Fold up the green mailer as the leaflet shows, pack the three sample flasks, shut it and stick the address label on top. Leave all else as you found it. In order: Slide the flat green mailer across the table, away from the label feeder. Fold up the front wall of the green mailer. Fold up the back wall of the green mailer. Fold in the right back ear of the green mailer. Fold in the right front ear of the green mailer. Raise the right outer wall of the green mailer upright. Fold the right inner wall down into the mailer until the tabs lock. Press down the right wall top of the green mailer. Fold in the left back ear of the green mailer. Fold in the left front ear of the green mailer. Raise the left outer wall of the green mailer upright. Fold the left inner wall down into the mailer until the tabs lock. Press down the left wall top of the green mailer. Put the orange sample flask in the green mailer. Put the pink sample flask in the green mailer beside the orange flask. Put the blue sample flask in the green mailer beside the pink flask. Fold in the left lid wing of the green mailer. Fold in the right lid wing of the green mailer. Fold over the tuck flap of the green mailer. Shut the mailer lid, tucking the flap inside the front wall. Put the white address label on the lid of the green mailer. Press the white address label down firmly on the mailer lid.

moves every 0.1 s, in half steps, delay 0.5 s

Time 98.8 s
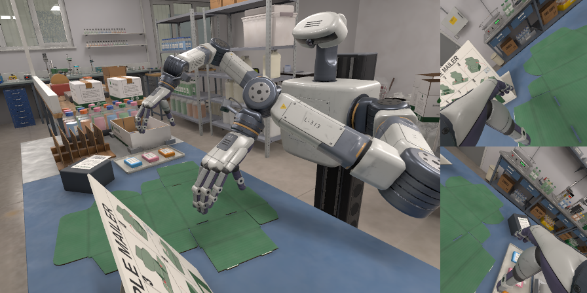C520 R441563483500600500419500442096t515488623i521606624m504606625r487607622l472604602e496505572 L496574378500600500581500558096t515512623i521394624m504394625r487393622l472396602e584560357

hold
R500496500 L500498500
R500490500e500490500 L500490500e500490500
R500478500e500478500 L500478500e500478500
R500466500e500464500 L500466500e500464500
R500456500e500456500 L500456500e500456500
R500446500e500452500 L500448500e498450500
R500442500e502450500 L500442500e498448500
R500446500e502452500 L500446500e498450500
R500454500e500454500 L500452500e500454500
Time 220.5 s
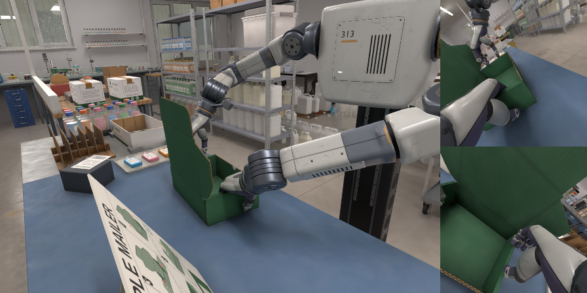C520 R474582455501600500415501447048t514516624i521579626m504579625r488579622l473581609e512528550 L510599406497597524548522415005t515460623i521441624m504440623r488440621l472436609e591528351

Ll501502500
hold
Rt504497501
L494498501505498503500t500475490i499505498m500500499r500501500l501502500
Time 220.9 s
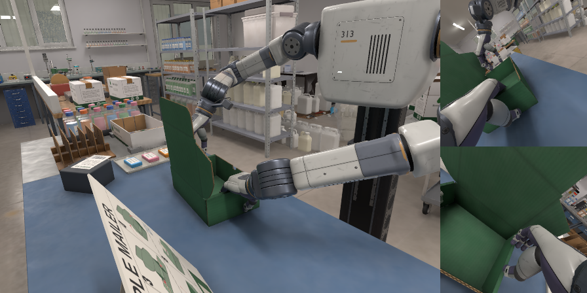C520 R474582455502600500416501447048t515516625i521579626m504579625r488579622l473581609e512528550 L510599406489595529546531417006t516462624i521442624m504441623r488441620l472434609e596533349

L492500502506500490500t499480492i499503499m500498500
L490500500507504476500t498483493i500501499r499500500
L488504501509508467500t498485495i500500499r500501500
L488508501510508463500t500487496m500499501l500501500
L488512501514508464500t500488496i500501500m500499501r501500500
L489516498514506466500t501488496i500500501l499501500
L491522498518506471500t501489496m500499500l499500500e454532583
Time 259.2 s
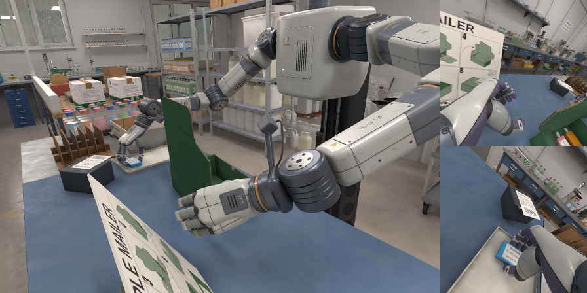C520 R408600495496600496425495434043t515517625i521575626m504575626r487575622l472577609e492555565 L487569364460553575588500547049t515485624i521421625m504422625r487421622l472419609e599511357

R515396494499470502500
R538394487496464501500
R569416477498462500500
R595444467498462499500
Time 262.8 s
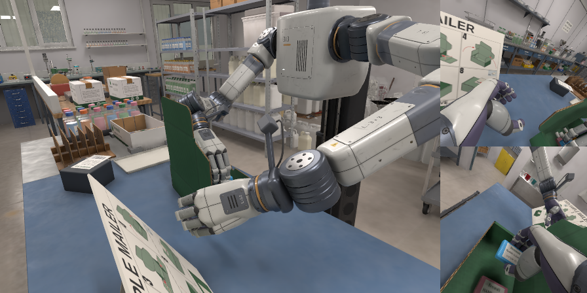C520 R494583417507599488547486413041t515520624i521575625m505576625r488575622l472572609e493556520 L487569364460553575588500547049t515485624i521421625m504422625r487421622l472419609e599511357

R500516500t501500500i500499500m500499500r500499500
Rt500498500i500502500m500502500r500502500l500502500
Rt500496500i500504500m500504500r500504500l500505500
Ri500504500m500504500r500504500
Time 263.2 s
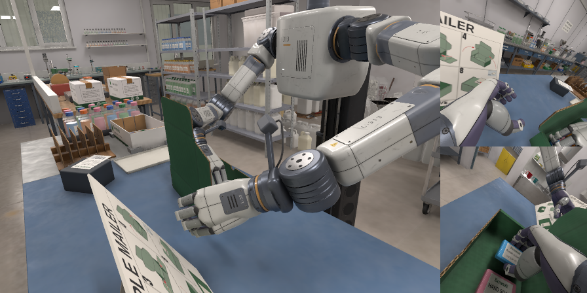C520 R492596417507599488548486413041t515520624i521575625m505576625r488575622l472572609e496558519 L487569364460553575588500547049t515485624i521421625m504422625r487421622l472419609e599511357

hold
Ri500501500m500499500
Rt499498500i500499500m500499500
R500502500t499498500i500499500
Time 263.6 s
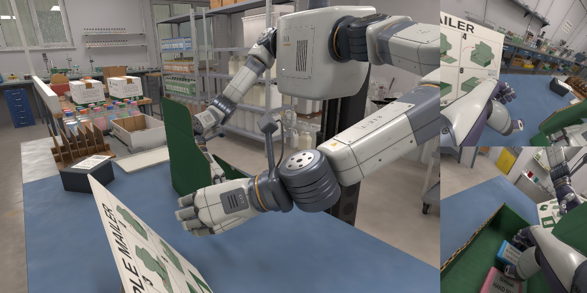C520 R492600416507599488548486413044t515518624i522576626m505576625r488576622l472572609e498559519 L487569364460553575588500547049t515485624i521421625m504422625r487421622l472419609e599511357

Rt499498500
Rt499498500
hold
Rt500498500
hold
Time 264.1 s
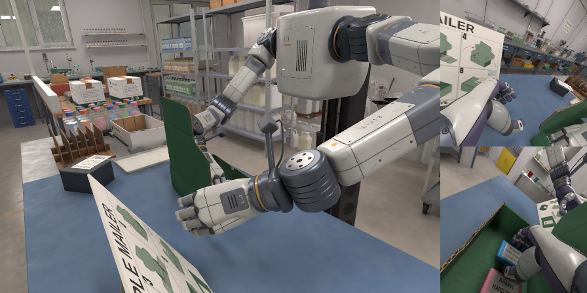C520 R492600416507599488548486413049t515516624i522580626m505579625r488580622l472577609e498559519 L487569364460553575588500547049t515485624i521421625m504422625r487421622l472419609e599511357

Rt500498500
R499498502 L497500503
R492476510504500501500 L483498516500498500500
R483454523509500504500 L469496534500496500500
R466454545517500510500l500503500 L464494548
R455474568522500513500t501500500l500505500 L470498548
R450486576526500514500t501501500 L478498544
R454492566524500513500 L482500537
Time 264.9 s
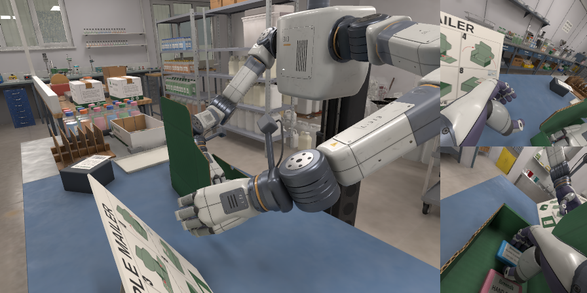C520 R492600417507599488548487413050t514514624i522579626m505579625r488580622l472577609e498559519 L486569365460553575588500547049t515485624i521421625m504422625r487421622l472419609e599511357

R467506545516500508500 L491500521
R480522527512500505500
R491520513 L500500500
R497510505
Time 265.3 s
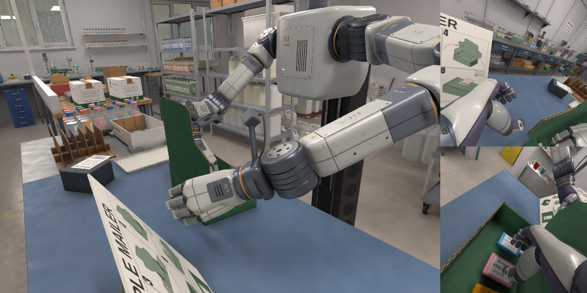C520 R485593427500600500548500412051t515513624i522579626m505579625r488580622l472581610e492555523 L480568373459553574587500548049t515485624i521421625m504422625r487421622l472419609e596511357

Ri499500500
hold
hold
R499508502 L517500512
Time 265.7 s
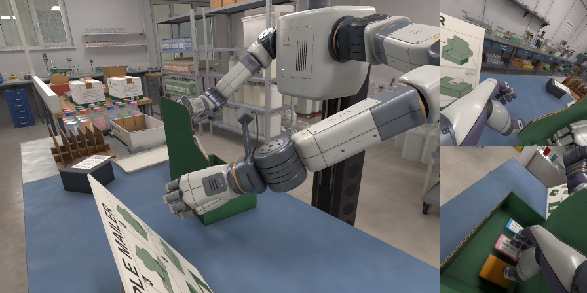C520 R479594436494599511548512413050t515514624i522579626m505579625r488580622l472582609e488553528 L478568377459553574587500548049t515485624i521421625m504422625r487421622l472419609e594511357

R497514503 L535500527
R497518505 L552502539
R499516502 L554502547
R499518502i500501500 L545500551
Rm499501500 L529496553
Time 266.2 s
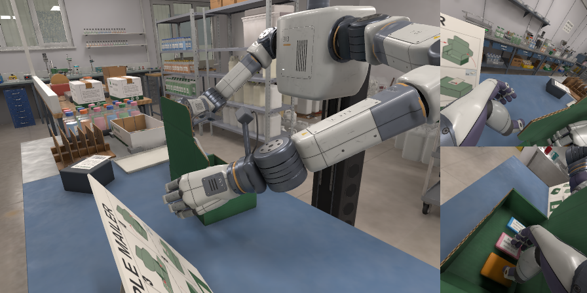C520 R479595436494599511548512413050t515514624i521579625m505579625r488580622l472582609e488553528 L478568377459553574587500549049t515485624i521421625m504422625r487421622l472419609e594511357

L511490555t501506500
Ri500504501 L495486559
Rm500502501 L480482552t502507500
Ri500505501m500503501 L469480544t502499500i500505500m500504500r500505500l500504500
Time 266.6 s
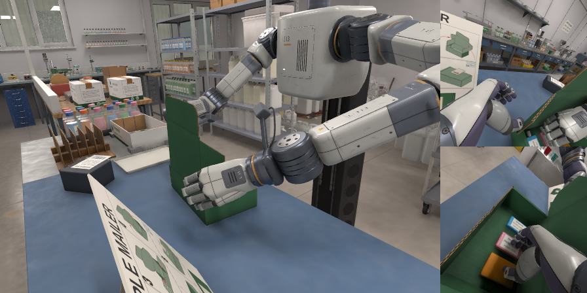C520 R479596436494599510548511413049t515514624i521577625m505578625r488580622l472582609e489553528 L488568385459553574587500549045t515481624i521421625m504422625r487421622l472419609e602510356

L464482531t502493500i500503500m500502500
Ri500505501 L466484522t503482498i500507499m500503499r500505500l500505500
Ri500506501 L473490515t504474494i500511498m500506498r500503500l500504500
L478496509t504471491i499515497m500508498r500503500
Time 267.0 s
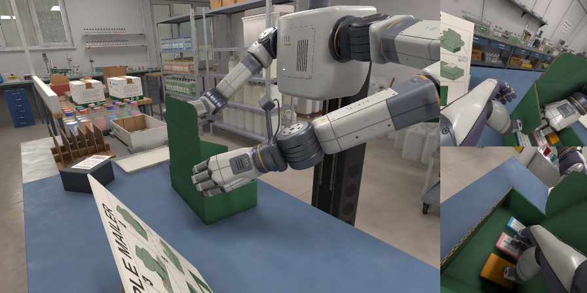C520 R479597436495599509548511413048t515514624i521577625m504578625r488580622l472582609e489554528 L491566395459553574587500549047t513484624i521421625m504422625r487421622l472419609e605508356

R497516503i500506501 L481500507t502482494m500505499
L483502506t501487497i500515497m500507500r500505500l500505500
Ri500507501 L485502506t501491498i500514497m500507500r500506500l500507500
L487502505t501490497i500512497m500507499r500507500l500507500
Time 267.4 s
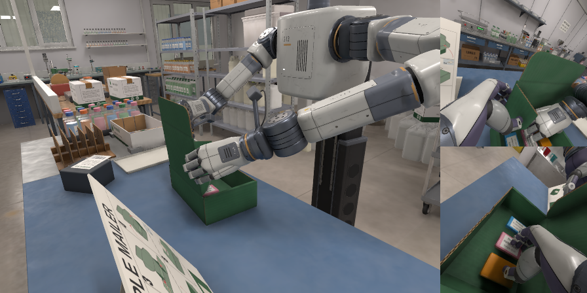C520 R479596436495599509548511413049t515514624i521577625m504579625r488580622l472582609e489554528 L485563401459553574588500548035t514476623i521426625m504425625r487426622l472424609e598505356

Rm500502501 L487500505t501489496i500510497m500506499r500506500l500506500
Ri500508501 L485502508t501488496i500510497r500505500l500504500
L485502508t502487496i500511497m500504500l500503500
Ri500510500 L485502508t502487495i500512496m500504499r500503500l500503500
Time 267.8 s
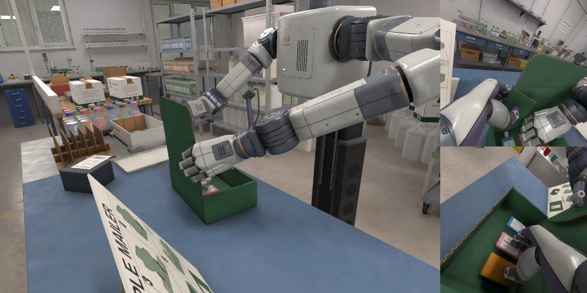C520 R478596436495599509548511413049t515514624i521578625m504579625r488580622l472582609e489554528 L482562403459553574587500549006t515458619i520439623m504434623r487431622l472429609e595505356

L485502508t502486495i500514496m500505499
Ri501511500m500503500 L483502506i500514495m501506498r500503500l501503500
Lt502485494i499514495m501507498r501505498
Ri501509501m500504501 Lt502483493i499515494r501505498l500503500
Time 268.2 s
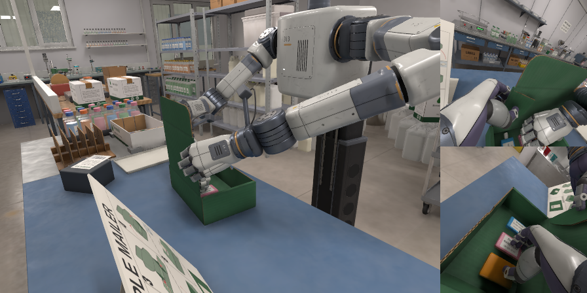C520 R478596436495599509548511413049t515514624i521576626m504579625r488580622l472582609e489553528 L480562403458553574587500549002t515457620i520440623m504439623r487438622l472436609e593505356

hold
Rm500502501
Lt501483493m500507497
Ri501504500m500501500
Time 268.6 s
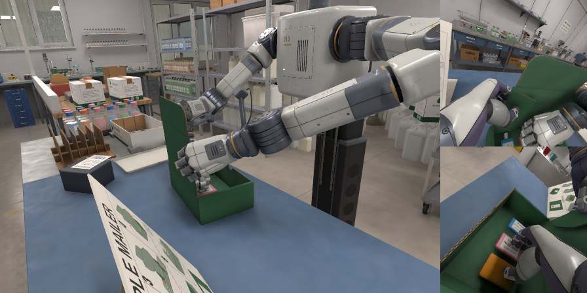C520 R478596436495599509548511413050t515514624i521579625m504579625r488580622l472582609e489553529 L478562403458553574587500549001t515457621i521441624m504440624r487440622l472439609e591505356

Ri501502500m499500500
R504498509i501500500m500499500
R511464514505502503500i501499500
R516426523502506500500t500501501i500497500m501498500r500499500l500499500
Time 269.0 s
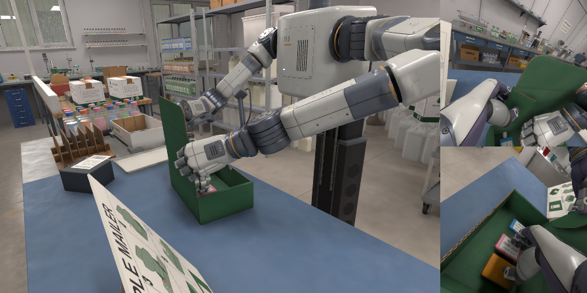C520 R478596436495599509548510413053t515514624i521584626m504581626r488580622l472582609e489553528 L478562403459553574587500549001t515457621i521441624m505441624r488441622l472442609e591505356

R514398532499512496500i499496500 Li499514495m500508496
R505408548497520488500t500501500i499495500
R492436560494528483500t500503500i500499500m500499500
R481466566491532478500t500507499i500498500m500497499
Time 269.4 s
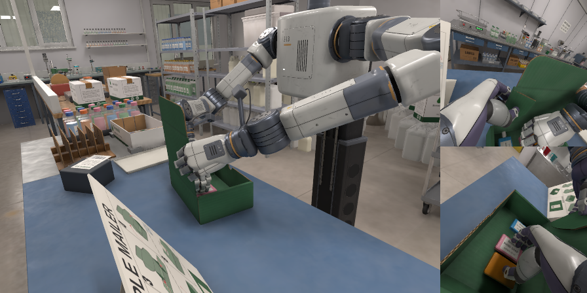C520 R479596437495599510548511413054t515514624i522585626m504581626r488580622l472582609e489554529 L478562403459553574587500549001t515458621i521442624m504441624r488441622l472442609e590505356

R475480568490534476500t500499500i500498500m500499500
R473486566490532476500 L500506500t500484493
R473488566490532476500 L500508500
R473490566490532476500 L500510500
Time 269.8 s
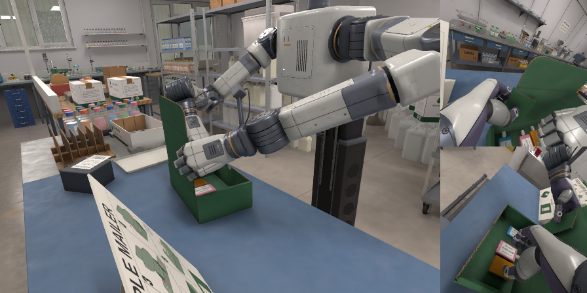C520 R481578444500600509539508408049t515515625i521580626m504579626r488579622l472581609e486551535 L478562404459553574588500548001t515458622i521442624m504441624r488441622l472442609e590505356

R475490566490534476500 L500514500
R471490560490534476500 Lm501509495
R468492555491532478500 L500514500
R464494546491532478500
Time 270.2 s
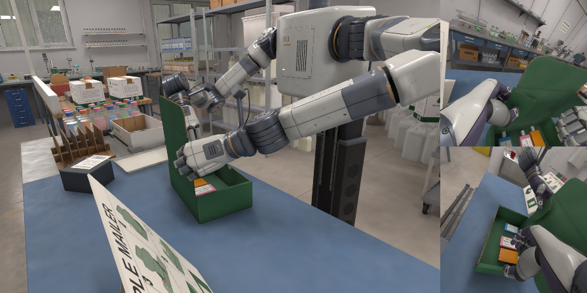C520 R477574457516599500519497402047t515516625i521578626m504578626r488579622l472581609e487554550 L478562404459553574588500548001t515458622i521442624m504441624r488441622l472442609e590505356

R459496536490532476500
R453496528490534476500 Lt498485493
R449496518490534476500
R444498507491534478500
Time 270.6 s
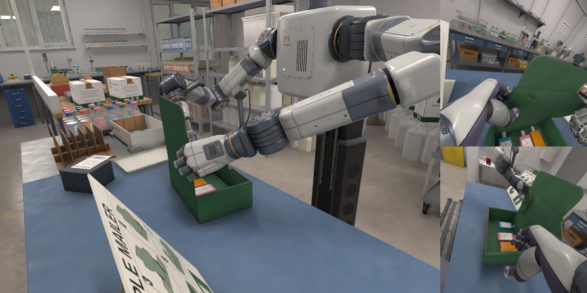C520 R473571469531594487495489401048t515515625i521578626m504578626r488579622l472581609e492556565 L478562404459553574588501548001t515458622i521442624m505442624r488441622l472442609e590506356

R442500497491532478500
R438502490491532478500
R435502485490532476500
R434502481490534476500
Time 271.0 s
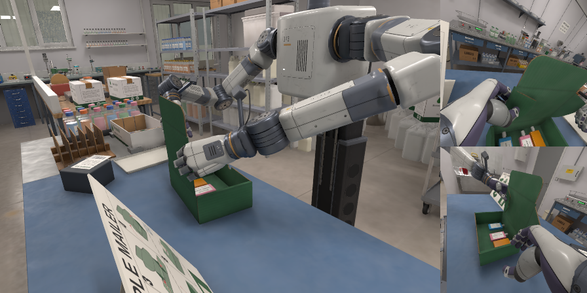C520 R465570475541587473471484406048t515515625i521578626m504578626r488579622l472581609e497556573 L477562403459553574588501548001t515458621i521442624m505442624r488441621l472442609e590506356

R433502479491534478500 Lt498485494m500509494
R433502479491534478500
R433502479491532478500
R437502478491534478500
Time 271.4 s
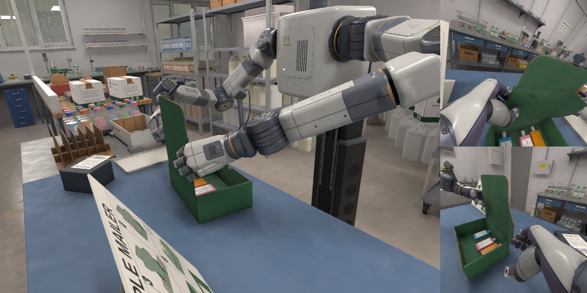C520 R454569474546578458449485416048t515515625i521578626m504578626r488579622l472581609e498558573 L477562403459553574588501548001t515458621i521442624m505442624r488441621l472442609e590506356

R444502474491534478500
R464500461491532480500
R487500444491528481500
R511500436495520487500
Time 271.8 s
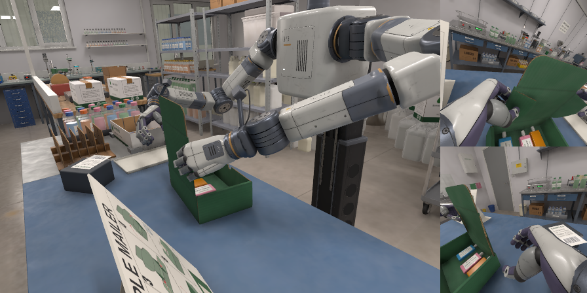C520 R441569470547567442429489430048t515515625i521578626m504578626r488579622l472581609e497559567 L477562403459553574587501548001t515458622i521442624m505442623r488442621l472442609e590506356

R524500439496512493500
R524500455
hold
R502502493 Lt497485494i500512495m499509495
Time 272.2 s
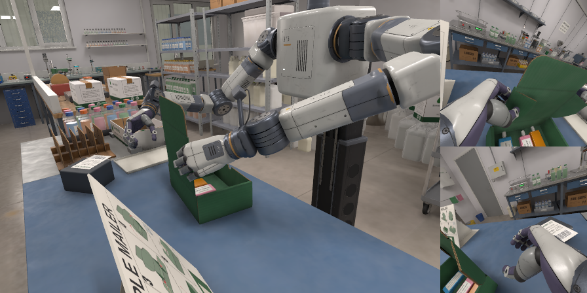C520 R432568464542556429415497448048t515515625i521578626m504578626r488579622l472581609e496560561 L477562403459553574588501548001t515458622i521442624m505442623r488442621l472442609e590506356

hold
hold
hold
hold
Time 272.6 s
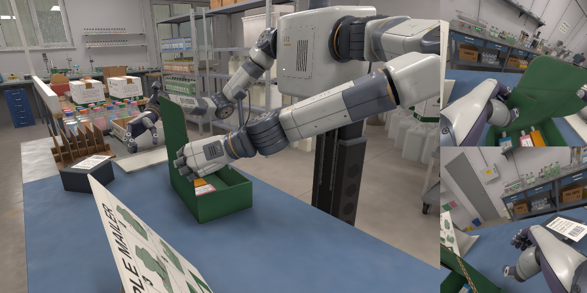C520 R436568453539553424411500454048t515515625i521578626m504578626r488579622l472581609e497563556 L477562403459553574588501548001t515458622i521442624m505442623r488442621l472442609e590506356

R496504499
hold
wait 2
R519500510 L503514503495486505500e519540504
R540500523 L505514505491474513500m501510494e537570508
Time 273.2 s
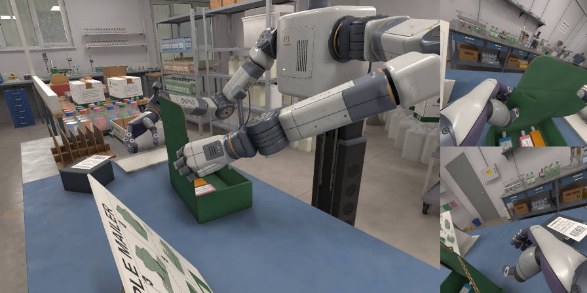C520 R436568453539553424411500454048t515515625i521578626m504578626r488579622l472581609e498563556 L477562403459553574588501548001t515459622i522443624m503442622r488442621l472442609e590506356

R557502534502502500500 L510516508490466517500e542586513
R559500531500504500500 L508514506490464517500e530578515
R555498516 L505514505490462517500e521576520
R555494497 L503514503490464517500
